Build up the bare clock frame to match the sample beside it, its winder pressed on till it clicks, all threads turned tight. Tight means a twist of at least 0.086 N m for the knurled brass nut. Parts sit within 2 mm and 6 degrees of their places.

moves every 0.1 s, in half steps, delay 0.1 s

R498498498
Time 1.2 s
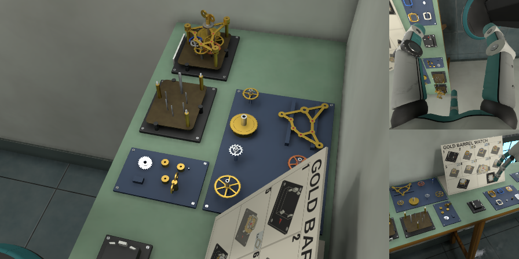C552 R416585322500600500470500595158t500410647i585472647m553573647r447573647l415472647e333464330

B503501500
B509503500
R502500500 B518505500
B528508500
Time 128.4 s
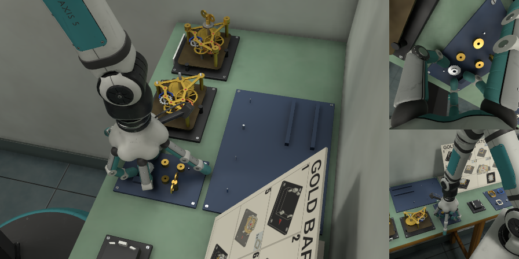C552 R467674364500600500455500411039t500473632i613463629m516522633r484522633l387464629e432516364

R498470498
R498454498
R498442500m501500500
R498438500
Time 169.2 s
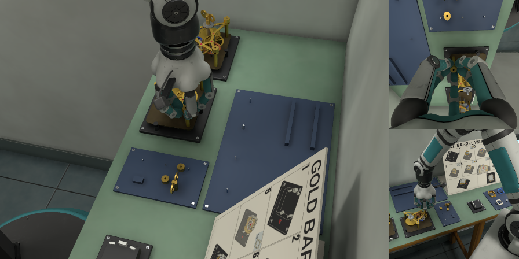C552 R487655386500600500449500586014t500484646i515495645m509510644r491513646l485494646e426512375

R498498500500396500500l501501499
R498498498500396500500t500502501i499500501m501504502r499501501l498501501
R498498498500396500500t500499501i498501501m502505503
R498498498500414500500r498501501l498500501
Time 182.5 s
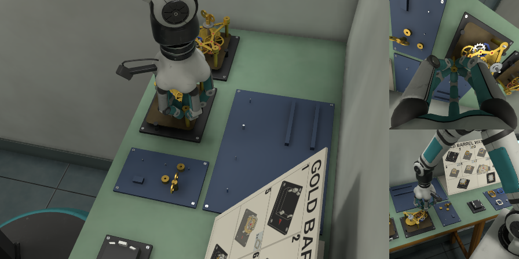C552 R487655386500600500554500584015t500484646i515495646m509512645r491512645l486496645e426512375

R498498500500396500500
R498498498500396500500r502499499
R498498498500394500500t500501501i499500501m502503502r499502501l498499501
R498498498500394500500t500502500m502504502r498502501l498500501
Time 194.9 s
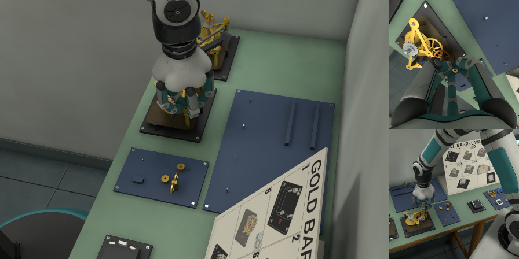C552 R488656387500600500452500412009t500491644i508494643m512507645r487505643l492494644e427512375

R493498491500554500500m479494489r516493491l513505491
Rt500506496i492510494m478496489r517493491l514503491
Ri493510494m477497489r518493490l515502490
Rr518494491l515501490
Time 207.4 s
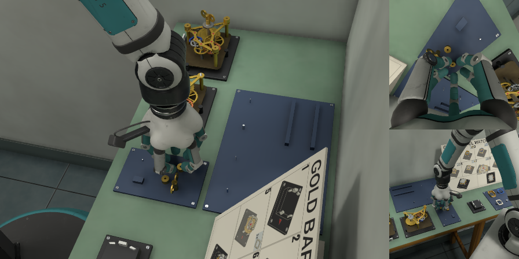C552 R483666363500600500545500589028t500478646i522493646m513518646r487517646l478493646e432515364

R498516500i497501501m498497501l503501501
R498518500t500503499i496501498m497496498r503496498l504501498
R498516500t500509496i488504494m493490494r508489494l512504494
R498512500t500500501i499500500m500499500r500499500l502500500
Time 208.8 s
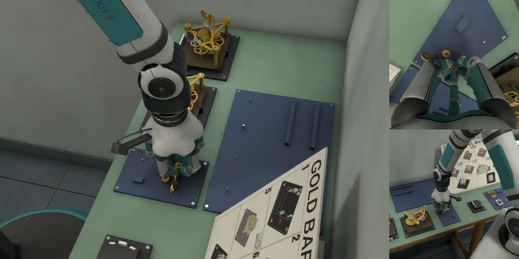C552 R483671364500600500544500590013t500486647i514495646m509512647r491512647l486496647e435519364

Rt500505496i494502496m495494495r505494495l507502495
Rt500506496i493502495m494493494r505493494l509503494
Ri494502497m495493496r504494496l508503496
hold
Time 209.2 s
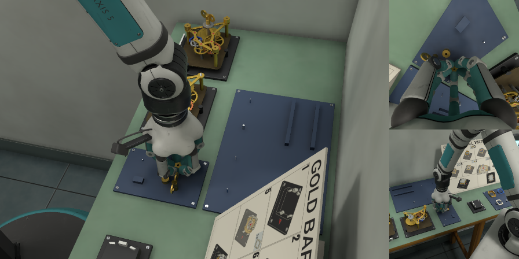C552 R483671364500600500544500590011t500487646i513495645m508511646r492511645l488496646e435519364

Rl507503496
Rt500505498i494502497
hold
R498494498
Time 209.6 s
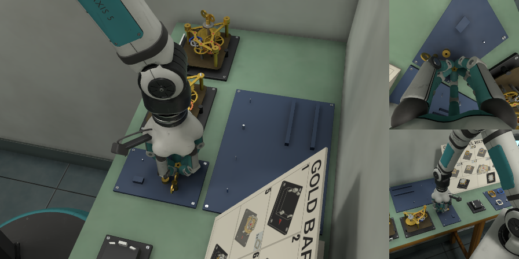C552 R483671364500600500544500590011t500487646i513495645m508511646r492511646l488496646e435519364

R498488498
R498482500
R498478500
R498476502500496500500
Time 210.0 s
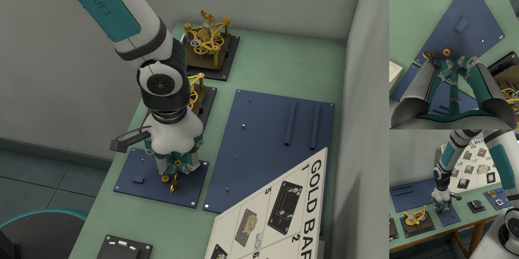C552 R483668364500600500544500590011t500487646i513495645m508511646r492511646l488496646e433516364

R498472506500490500500
R495462520500472500500
R490454533500450500500
R487454549500426500500
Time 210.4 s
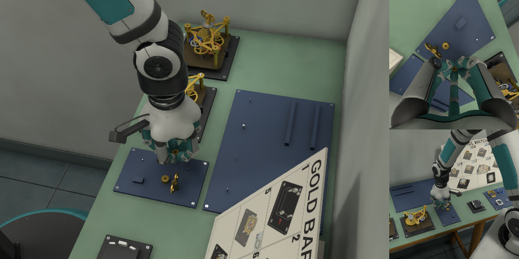C552 R482660368500600500524500597011t500487646i513495645m508511646r492511646l488496646e427511366

R482460561500412500500
R482472565500406500500
R482482565502404500500
R484488565502402500500
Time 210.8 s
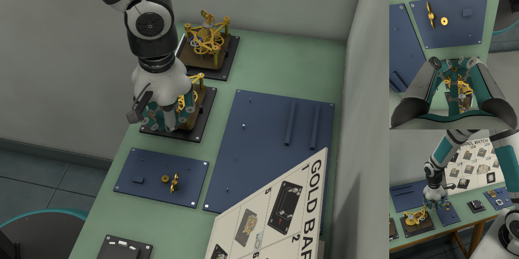C552 R478654382500600500456500590011t500487646i513495645m508511646r492511646l488496646e421507372

R482490565500404500500
R482490565500404500500
R482492563502404500500m495493495
R482492561502408500500
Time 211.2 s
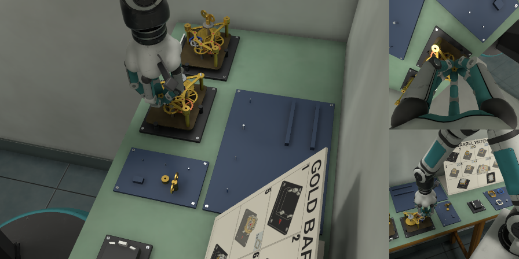C552 R474652396500600500407500537011t500487646i513495645m508511646r492511646l488496646e418506379

R484494557500414500500
R487498543500432500500
R490504527502456502500
R495506512502478500500
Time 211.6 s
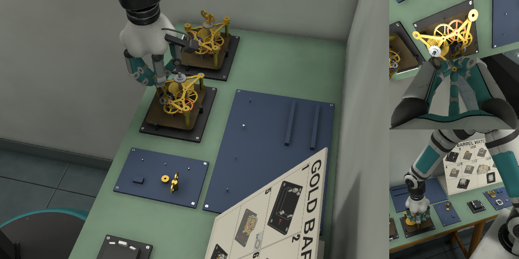C552 R472652407500600500401500487011t500487646i513495645m508510646r492511646l488496646e417507384

R498504502
R498502498
R500500498
hold
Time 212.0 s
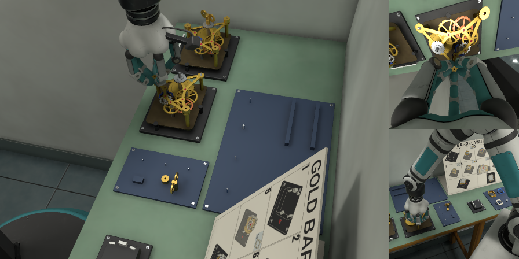C552 R472653407500600500401500484011t500487646i513495645m508510646r492511646l488496646e417507384

hold
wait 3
R500500500
R500504500
R498508500
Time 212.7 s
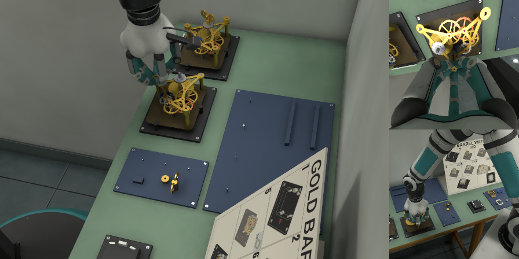C552 R472654407500600500401500484011t500487646i513495645m508510646r492511646l488496646e418507384

R498506498
R498504498
hold
R498500498
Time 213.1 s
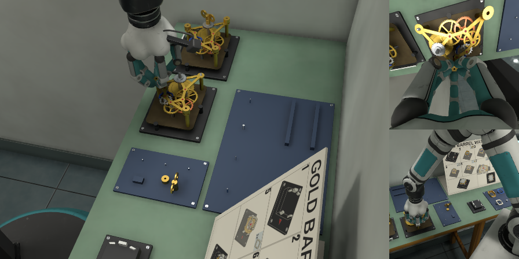C552 R472655408500600500401500484011t500487646i513495645m508510646r492511646l488496646e419508385

Rt501506497i494501497r503495497l506503497
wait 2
R498498498500542500500
R498498498500586500500
R498500496500604500500
R496498496500606500500
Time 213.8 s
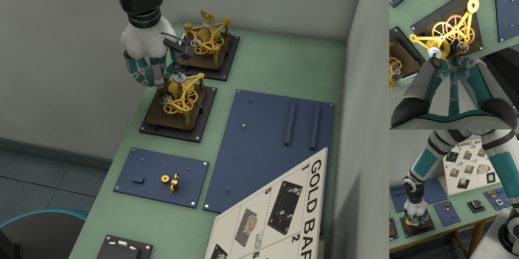C552 R472655408500600500403501525011t500487646i513495645m509510646r492511646l488497646e419508385

R496498496502604500500i495502497m494494495l507501496
R496498496502604500500
R496498496500604500500
R496498498500604502500
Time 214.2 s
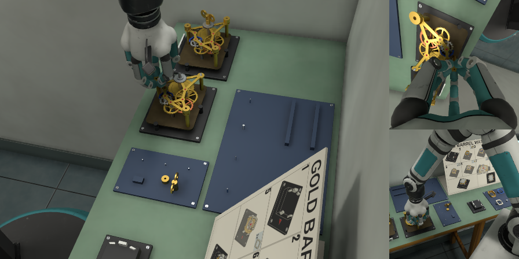C552 R472655407501600500450500587011t500487646i512495645m508510645r492511646l487496646e418508385

R496498498500606502500
R498498498500606500500
R496498498500604500500
R496498496500604500500
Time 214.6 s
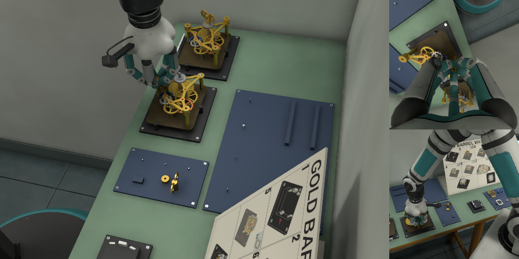C552 R472655407500600500536500593011t500487646i512495645m508510645r492511646l487496646e418508385

R498498496500604500500
R498498498502604500500
R496498498502606500500
R498498498500606500500
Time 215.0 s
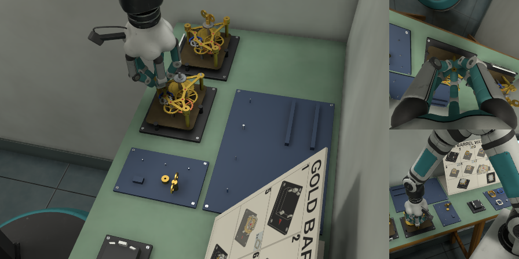C552 R472655407500600500587500549011t500487646i513495645m508511646r492511646l487496646e418508385

R498498498500604500500
R498498498500604500500
R498498496500604500500i496502498m494493495r504493496l508500496
R498498496502604500500
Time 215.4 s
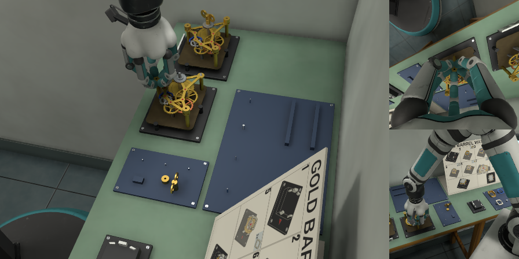C552 R472655407500600500596500472011t500487646i513495645m509511646r492511646l488496646e419508385

R498498498502604500500
R498498498500606500500
R498498498500606500500
R498498498500604500500t501506496r503495497l506502496
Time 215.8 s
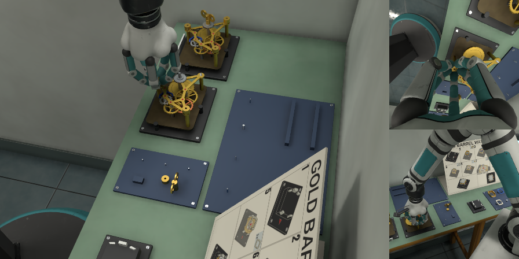C552 R472655407500600500548500412011t500487646i513496645m509511646r492510646l488495646e419508385

R498498496500604500500
R498498498500604500500
R498498498500604500500t501506497m494495496l506502497
R498498496500604500500t500503499i498501499m497498498r501498499l503501499
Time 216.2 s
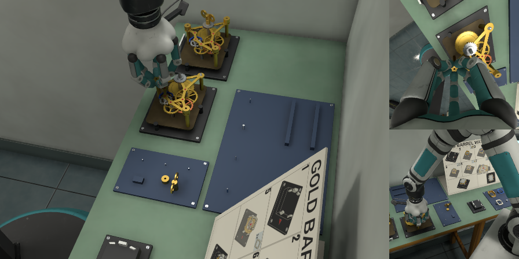C552 R472655407500600500472500404011t500487646i513495645m509510645r492511646l488496645e419508385

R496498496500604500500t500499500i501500500m501500500r500501500l500499500
R496498498500578500500m501501500
R498498498500536500500t500500499i501500500r499501500l500500499
Rt500500499i501500500m500501500r499501500l499500500
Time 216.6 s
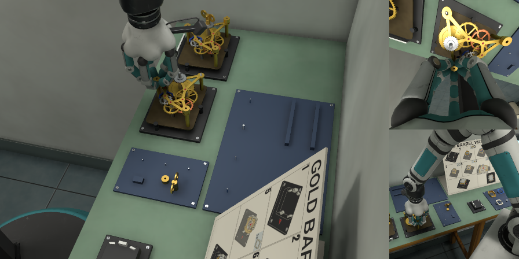C552 R472655407500600500420500440013t500485646i515495646m510511646r492511646l487495646e419508385

Rm501501500l499500500
Rr499501500l499500500
Rm500501500
Ri499500500
R498498496
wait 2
R500498498500492500500
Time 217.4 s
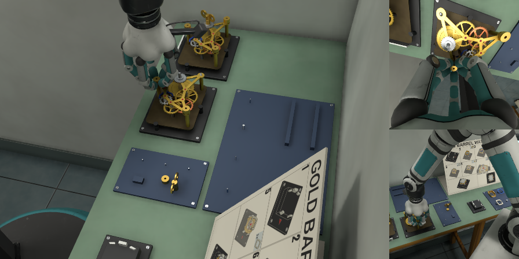C552 R472655407500600500419500441016t500484646i515495646m510512646r491513646l485495646e419508384

R500498498500456500500
R498498498500418498500
R498498496500400498500
R498498496500396500500
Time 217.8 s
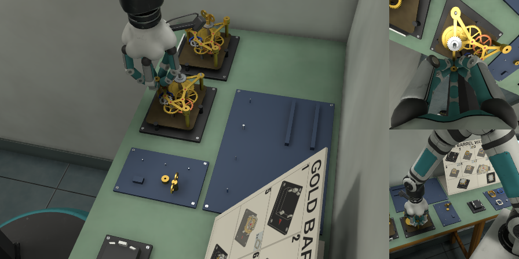C552 R472655407500600500451500413016t500484646i515495646m510513646r491513646l485495646e418508385

R498498498500396500500
R498498498500396500500
R498498498500394500500
R498498498500394500500i500500499
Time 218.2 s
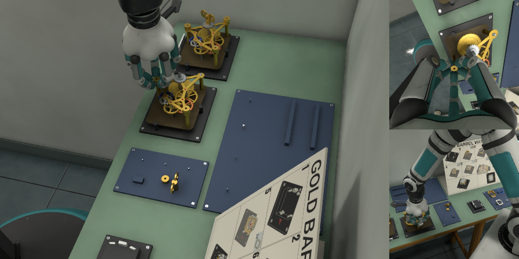C552 R472655407500600500527500404016t500484646i515495646m510513646r491513646l485495646e418508384

R498500498500396500500
R500500498500396500500
R500498498500396500500
R498498498500396500500i499500500
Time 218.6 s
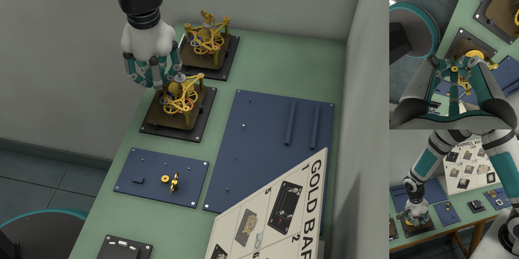C552 R472655407500600500587500452016t500484646i515495645m510513646r491513646l485495646e419508385

R498498496500396500500t500499500
R498498498500396500500
R498498498500396500500
R498498498500394500500m500499500
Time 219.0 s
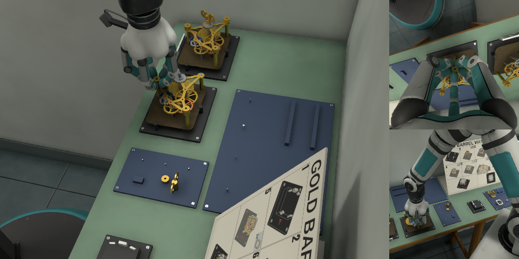C552 R472655407500600500596500528016t500484646i515495645m510513646r491513646l485495646e418508384

R500498498500394500500
R500498498500396500500
R498498498500396500500
R498498498500396500500
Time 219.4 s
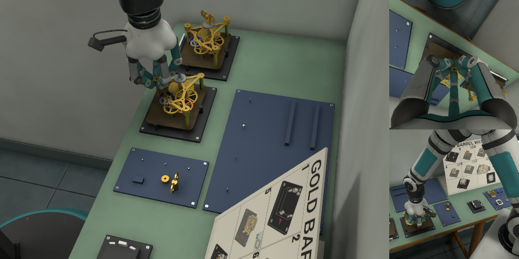C552 R472655407500600500548500588016t500483646i515495645m510513646r490513646l485495646e419508384

R498498498500396500500
R498498498500394500500
R498498498500394498500
R498500498500396498500
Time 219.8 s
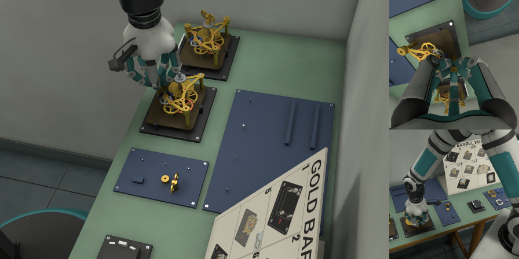C552 R472655407500600500471500596016t500483646i515495645m510512646r490513646l485495646e419508384

R498500496500396500500
R498498496500396500500
R498498498500396500500t500499501i502500501m500501501r500501501l499500500
R498498498500396500500t500502501i499501501m498498501r502498501l499500501
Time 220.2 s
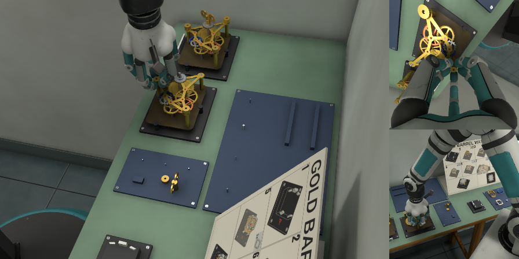C552 R472655407500600500412500547016t500483646i515495645m510512646r490513646l485494646e419508384

R498498498500396500500t500503501i498501501r502497501
R500498498500422500500t500501500i500500501m499499499r501499499l500501500
R500498498500464500500t500503498i495501497m496496497r503496497l506502497
Rt500506496i492503495m494493495r506493495l510503495
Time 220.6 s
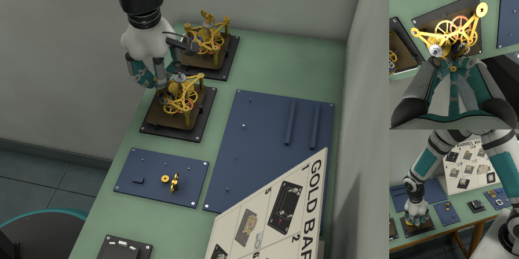C552 R472655407500600500401500485013t500484647i514495647m508511646r491512647l484495647e419508385

Rm495493496
Ri494502497m496494496r505494496
R498496498500528498500
R498498498500570498500r504494496
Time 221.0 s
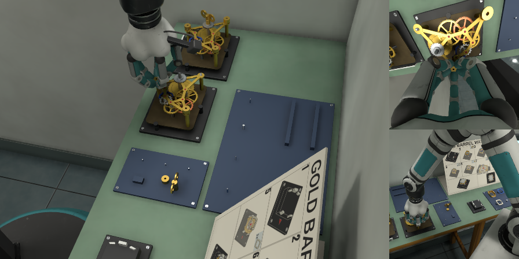C552 R472655407500600500400500492010t500486646i512496645m508509645r492511646l486496646e419508385

R498498498500596500500m495495496
R498496496502604500500
R498496496502606500500
R500498496500606500500
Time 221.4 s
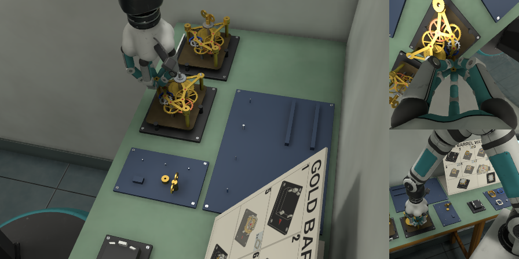C552 R472655407500600500422500562011t500486646i512496645m507509645r492511646l486496646e418508384

R500498496500604500500
R498496496500604500500i495503497r504493496
R498496496500604500500t500503499
R498498496500604500500m494494496l509500496
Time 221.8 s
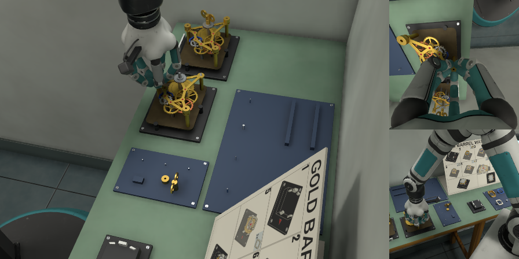C552 R472655407500600500489500599011t500487645i512497645m508510646r492511646l486497646e419508385

R498498496500606500500
R498498496500606500500t500503498m494494495l508500496
R498498496500604500500m494493495
R498498496500604500500l508501496
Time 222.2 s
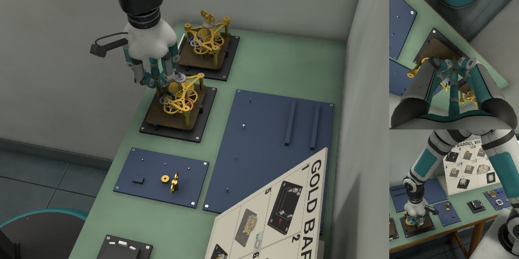C552 R472655407501600500563500577011t500486645i512497645m508510646r492511646l487496646e419508385

R498496494500604500500
R498496494502604500500
R496498496502604500500l507501496
R496498496500606502500i493502496r504494496
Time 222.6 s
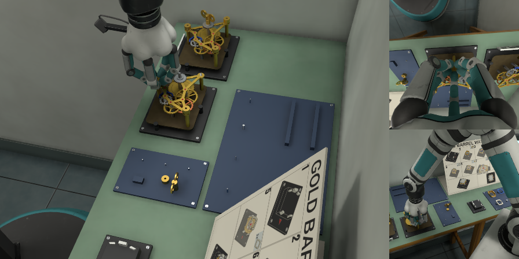C552 R472655407501600500600499510011t500486645i513497646m508510646r492511646l487496646e419508385

R496498496500606502500m493493495
R496498496500604500500
R496496496500604500500
R496496496500604500500
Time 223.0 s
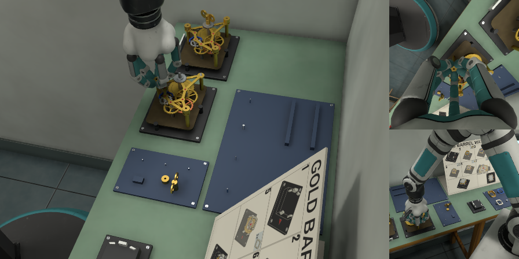C552 R472655407500600500577500436011t500486646i513496646m508510646r493511646l487496645e419508385

R496498496500604500500
R496498496500604500500
R496496496500606500500
R496496498500606500500i494504496r503495497
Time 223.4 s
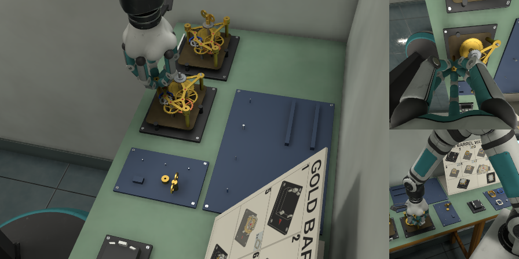C552 R472655407500600500508500400010t500485646i512495646m508510646r493510646l487496646e419508385

R496498498500604500500
R496498498500604500500t500502499i496502497m496496497r502497498l505501497
R496496498500604500500t500501500i499500500m499499500r500499500l501500500
R498496498500592500500t500499500i500499500m500501500r500501500l499500500
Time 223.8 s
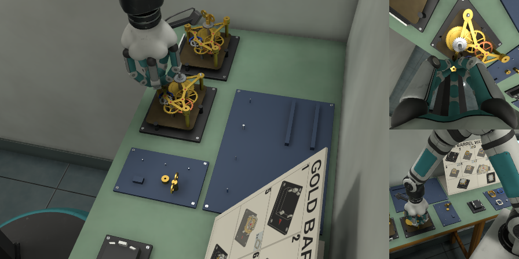C552 R472655407500600500435500424011t500485646i513495646m508510646r492511646l486496646e419508385

R498498498500552500500i501500500m500501500
Rt500499499m500501499r499501499l499499499
Ri501500500r499501500
hold
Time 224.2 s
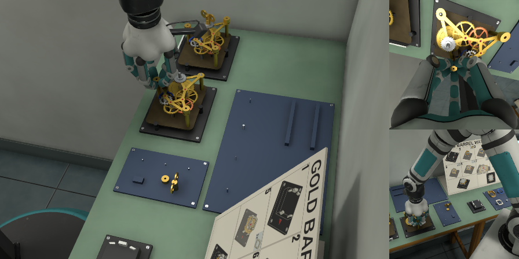C552 R472655407500600500420500441014t500483646i514494646m508511646r492512645l485495645e419508385

R498498498500488500500
R498498498502448500500
R498498498502412500500
R500498496500398500500
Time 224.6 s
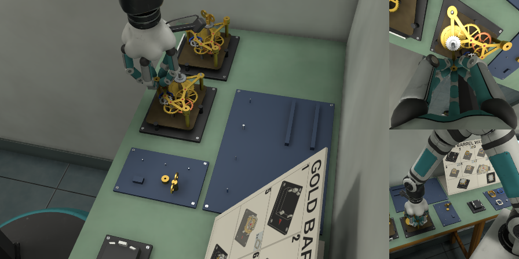C552 R472655407500600500446500416015t500483645i515494646m508511645r492512646l485495645e419508385

R500498498500396500500
R498498498500396500500
R498498498500394500500
R498498498500394500500m501500500
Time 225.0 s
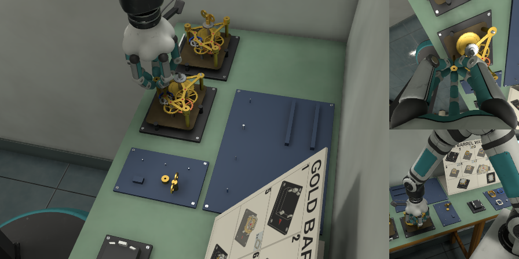C552 R472655407500600500521500402015t500483645i515494646m508512645r492512646l485495645e419508385

R498498498502396500500
R498498498502396500500
R498498498500396500500i499501499m500499500
R498498498500396500500
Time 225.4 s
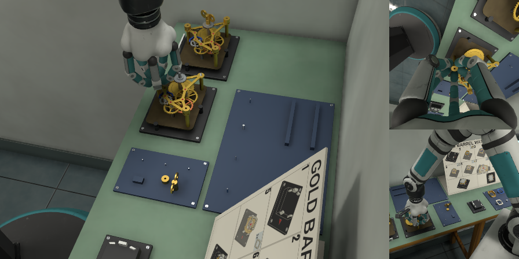C552 R472655407500600500584500446016t500483645i515494646m510512646r492512646l485495645e419508385

R498500498500396500500
R498500496500396500500
R498498498500394500500m499498499
R498498498500394500500i500499500
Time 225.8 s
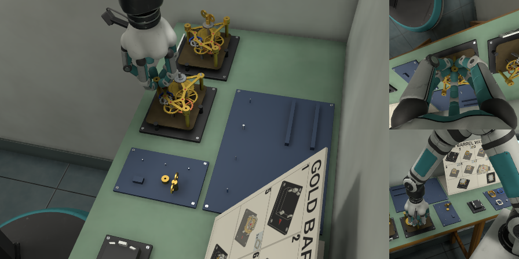C552 R472655407500600500597500522016t500483645i515495645m510513646r491513646l485495645e419508385

R498498498500396500500
R498498498500396500500
R498498498500396500500m499497498
R498498496500396500500r501499499
